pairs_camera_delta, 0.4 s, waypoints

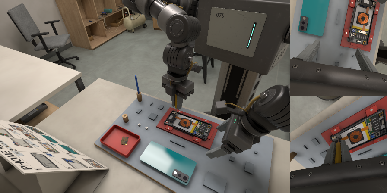R 123 32 657, 10 76 65, 66 44 -61, 13. L 214 132 507, -29 52 80, 54 -60 59, 94. Camera 552, -10 -75 -65

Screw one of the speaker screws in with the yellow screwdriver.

R: position x=+1 y=+3 z=+0 rotation rx=+6.3 ry=+45.1 rz=+38.4 grip=-13 | L: position x=+0 y=+0 z=+0
